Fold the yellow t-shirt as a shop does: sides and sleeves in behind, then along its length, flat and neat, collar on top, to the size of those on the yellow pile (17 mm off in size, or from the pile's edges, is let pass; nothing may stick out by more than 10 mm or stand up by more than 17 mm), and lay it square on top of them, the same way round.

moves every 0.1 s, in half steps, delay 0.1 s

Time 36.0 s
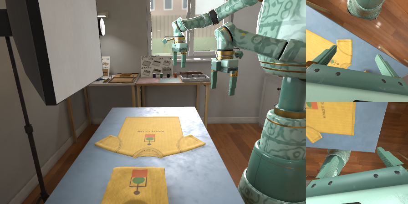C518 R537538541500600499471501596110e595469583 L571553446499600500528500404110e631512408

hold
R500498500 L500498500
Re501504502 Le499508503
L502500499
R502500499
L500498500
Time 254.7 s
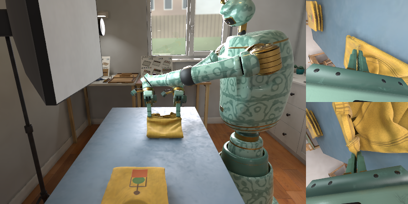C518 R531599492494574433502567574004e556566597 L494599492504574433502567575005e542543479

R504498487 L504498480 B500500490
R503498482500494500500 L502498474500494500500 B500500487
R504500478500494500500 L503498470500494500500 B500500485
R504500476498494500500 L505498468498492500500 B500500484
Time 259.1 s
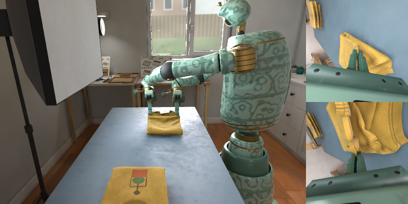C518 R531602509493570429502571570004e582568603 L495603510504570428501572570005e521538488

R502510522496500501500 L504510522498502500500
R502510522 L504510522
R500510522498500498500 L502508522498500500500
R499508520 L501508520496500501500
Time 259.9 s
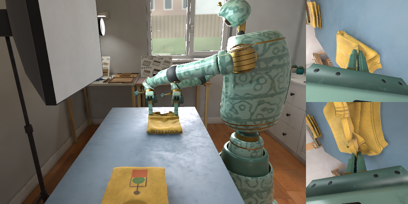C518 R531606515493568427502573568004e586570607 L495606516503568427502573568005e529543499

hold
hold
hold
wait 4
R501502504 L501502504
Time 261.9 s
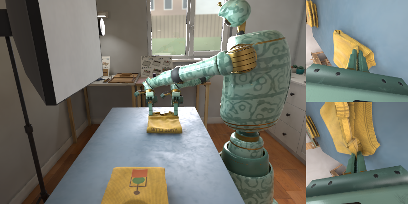C518 R531607519494570428501572570005e587569609 L495608520504569428502572570005e534545505

R500498500
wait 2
R502498500
hold
R502500500500502500520 L500498500500500502519
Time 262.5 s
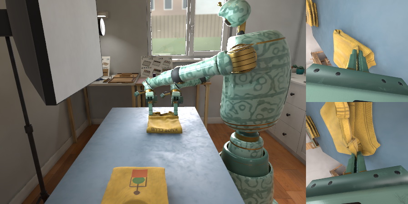C518 R531607519494570428501572570004e587569609 L495608520504570428501572570005e535545506

R500500500502502502500 L500498500502502502500
R500500502504500501500 L500498500504502499500
R500498502504500499500 L500498502504500499500
R501500506510500500500 L501500506510500500500
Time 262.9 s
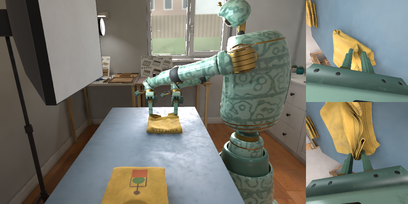C518 R531607519493571430501570571025e586569609 L495608520503571430502570571024e532544503

R502502514522500500500 L500502514522500500500
R501502520530500499500 L501502518530500499500
R502500522532500499500 L502500522532500499500
R502500524534500498500 L502500524535500500500
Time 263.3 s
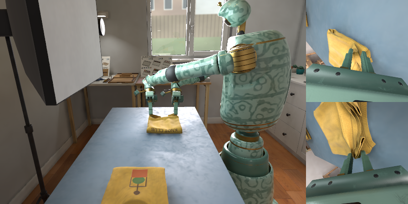C518 R531608523493581442502558582025e581562609 L495609523503581442502558581024e524541493

R502500524534500498500 L500500524535500500500
R502500522532500499500 L500500522534500498500
R502500522532500499500 L502500522534500498500
R504492522530500499500 L502494522530500499500
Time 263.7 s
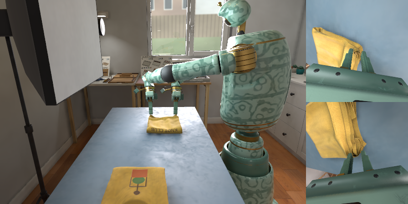C518 R531608528494593464502536593025e575554607 L495609528504593464503536593024e519540482

R505480519526500500500 L497480519526500500500
R509472517524500500500 L497472517524500500500
R509470515524500500500 L496470515522500498500
R508468513522500498500 L496470513522500498500
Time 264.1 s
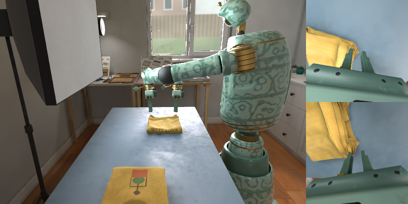C518 R532605531494598480503520598024e571548605 L495605532504598481503519598024e517540476

R508468513522500498500 L494470515522500498500
R508476513518500499500 L496476511516500499500
L499486504508500501500
L502496502
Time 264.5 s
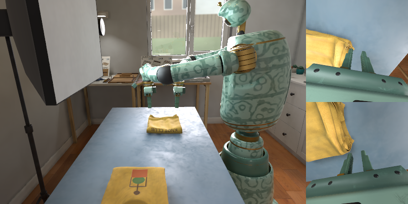C518 R534598534494600497503504600024e566538602 L494599535505600496503504600024e516538469

hold
hold
hold
B500501500
B498507504
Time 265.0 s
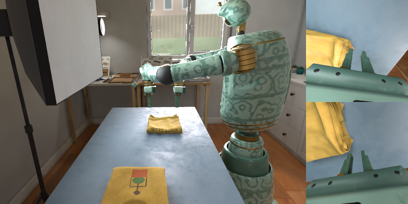C518 R534598534494600497503504600024e566538602 L494599535505600497503503600024e516538469

B494518511
B490529517
B488535520
B489533519
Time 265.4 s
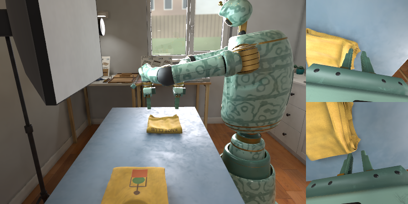C518 R532599522495600496499504600024e561538588 L492599521505600497499504600024e517538453

B492524514
B496512507
hold
hold
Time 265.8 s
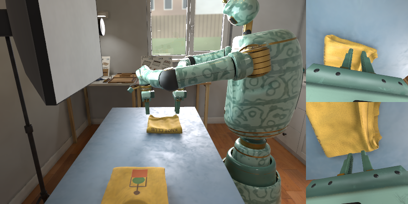C518 R532598509495600497496503600024e559538579 L492599507505600497496503600024e518539443

hold
L500498498
hold
hold
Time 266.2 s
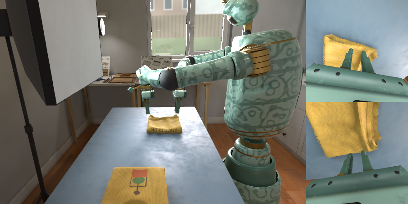C518 R532598509495600496496504600024e559538579 L491599507505600497496503600024e518538443

R502502474504502500526 L504502478504502500526
R501504448508504499500 L506506453508504499500
R500506432510504501500 L504508437510504501500
R500506434510504501500 L505506441510504501500
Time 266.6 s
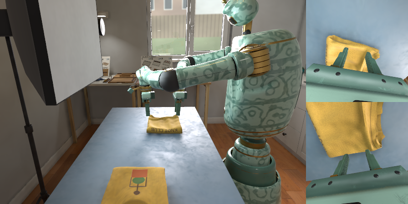C518 R532599502495600500498500600050e555537569 L492600501505600500498500600050e518540432

R502506438510504501500 L507506445510504499500
R502504438510504501500 L507506443510504499500
R500504436510504501500 L507506441510504499500
R500504440508504499500 L505506445508504499500
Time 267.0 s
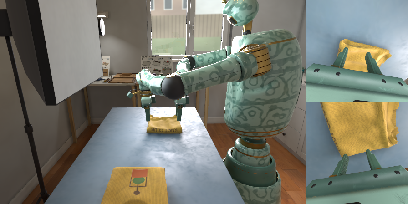C518 R532601489495600508501492600050e553535551 L493602489505600508500492600050e521543417

R500502462504504500500 L505502467506504499500
R503500488
R500500502500500502500
R500500502 L500500502
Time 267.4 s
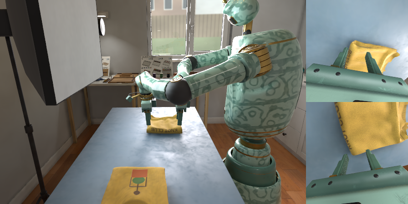C518 R532601482496599511503489599050e553535545 L494602483505599512503488599050e523543412

L500502498
R502506498 L502508498
R500516496 L504516498
R500520496 L506520497
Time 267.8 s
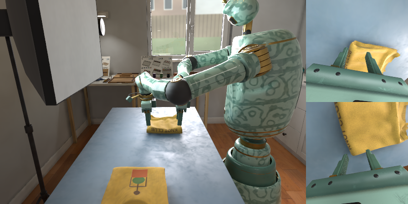C518 R531603482495599512503489599050e553536544 L494603483506599511503489599050e523544412

R500520496 L506520495
R498520496500498502500 L506520495
R500520496 L506520495
R500518498 L504516498498498500500
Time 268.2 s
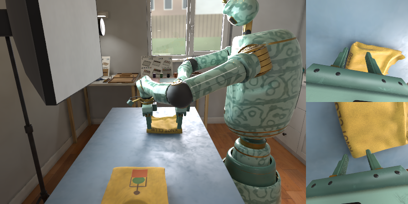C518 R531607481494599512502488599050e554539543 L495608482506599511503488599050e524547411

R500514500 L502514500
R500514500 L500516500500500500500
R502514500 L500516500
R502514500 L500514500
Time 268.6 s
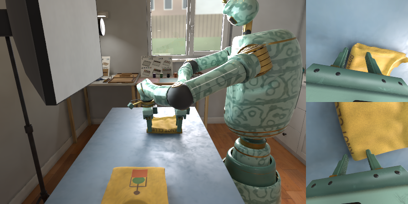C518 R531610481494599511502489599050e555541542 L495611482506599511502489599050e524548412

R502514500 L500514500
R500514500 L502516500
R500514500 L502516500
R500516500 L500514500
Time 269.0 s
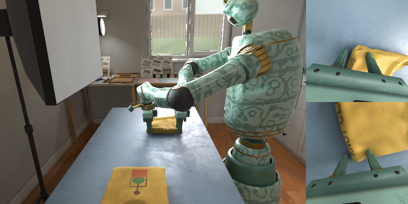C518 R531614481494599512502489599050e555543542 L495615482506599511502489599050e525550412

R502514500 L500512500
R502510500 L500510500
hold
hold
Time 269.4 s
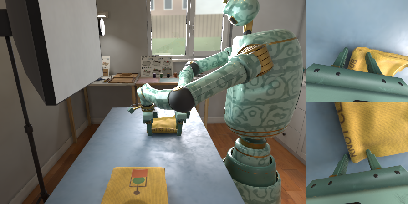C518 R531615481494599512502488599050e556544541 L495616482505599511502489599050e525551413

hold
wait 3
R500510500500500498493 L500510500500500500493
hold
R500508500
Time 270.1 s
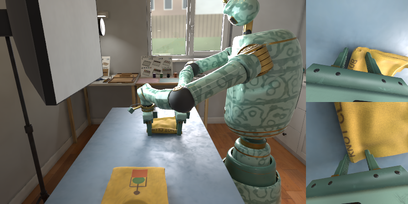C518 R531615481494599512502488599044e556544541 L495616482505599512502488599043e525551413

hold
R500508500498500500492 L502508498498500500493
hold
R500510500498500500490 L502510496498500498490
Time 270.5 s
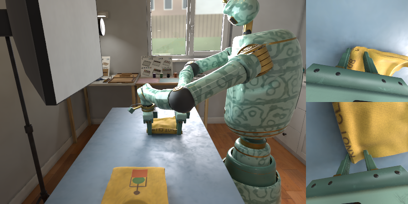C518 R531615481494599512502488599037e556544541 L495616483505599512502488599036e525551412

R500510500498500498490 L502510496498500498490
R500510498
hold
hold
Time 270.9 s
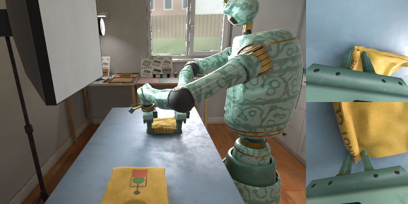C518 R531615481494599512502488599028e556544541 L495616483505599512502488599027e525551413

hold
R498500498500500500500 L498500500500500500503
hold
L500502500
hold
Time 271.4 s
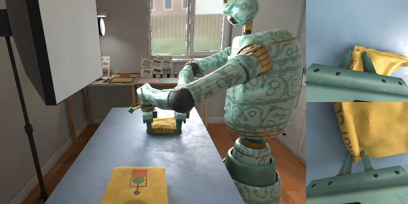C518 R530615481495599513501487599028e556543540 L495616483505599513502487599030e525551412

hold
R500506500 L500506498500500500497
R500508502 L500508500500500500508
R500508502
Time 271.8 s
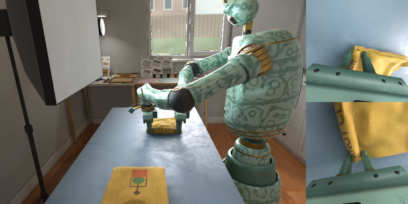C518 R531615481494599513502487599027e556543541 L495616483505599513502487599029e525551412

L500508498
hold
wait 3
R500508500500500500492 L500508498498500500490
L500508498498500500490
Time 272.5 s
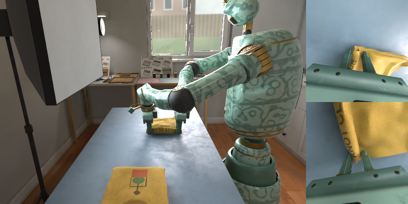C518 R530615481494599513502487599024e556543540 L495616483505599513502487599029e525551412

R502508500498500498500 L502508498498500498490
L502508498
R500508500498500498490
R500508500498500500490
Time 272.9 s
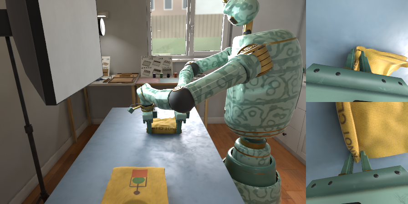C518 R531615481494599513501487599014e556543541 L495616483506599513502487599014e525551412

hold
hold
R500508500500500498493 L502508500498500500493
R500508500500500498493 L502508498498500500493
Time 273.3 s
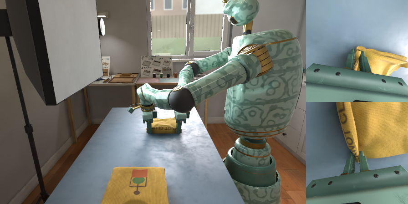C518 R531615481494599513501487599013e556543541 L495616483505599513502487599014e525551412

L502510498500500500494
hold
hold
hold
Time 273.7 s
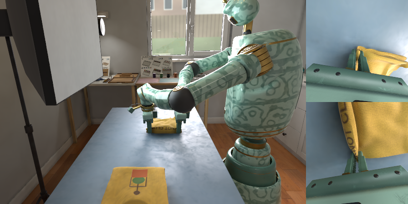C518 R530615481494599513501487599009e556543540 L495616483505599513502487599008e525551412

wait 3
L502508498498500498500
R500500502496502500500 L502502500496500498500
R502492502494502499500 L502494500492500499500
R500486504492502499500 L500486500492500499500
R502480502492500499500 L500480502492500499500
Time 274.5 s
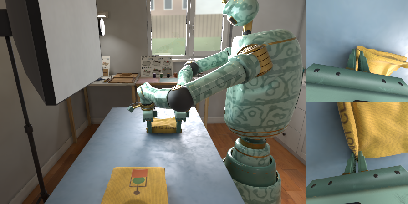C518 R531614481495599510502490599008e555543542 L495615483506599510502490600008e525550413

R502480502492500499500 L502480502492502499500
R502478502492502499500 L502478502492502501500
R500470504492502501500 L501470506490500501500
R499462508490500501500 L499460508488500501500
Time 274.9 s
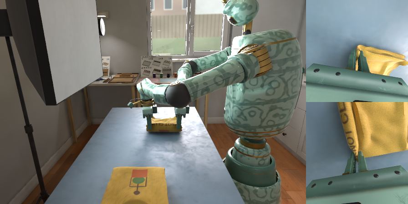C518 R531608482495600504503496600008e554540548 L495609483506600503502497600008e522546417

R499460510488500499500 L501458510488500499500
R499458510488500499500 L501458510488500499500
R501458508488500499500 L501458510488500499500
R501458510488500501500 L499456510488500499500
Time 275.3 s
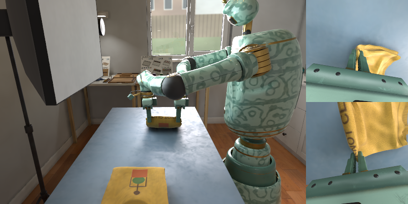C518 R530600483495600496503504600008e554538554 L495601485506600495502505600008e520541421

R499458510486500501500 L499456510488500499500
R499458508486500499500 L499456510488500501500
R501458508488500499500 L501458510488500501500
R501458508488500499500 L501456508486500501500
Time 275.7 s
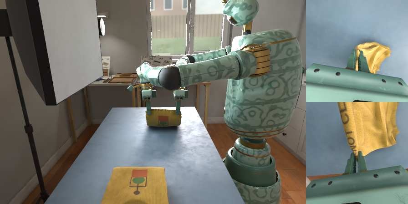C518 R530590486495599485503515599008e554534563 L494591487505599485502515599008e517532428

R498456502490500501500 L498454502488500499500
R496454496490500501500 L496452496490500499500
R493454493490500499500 L495454492490500499500
R495454492490500499500 L495454494490500501500
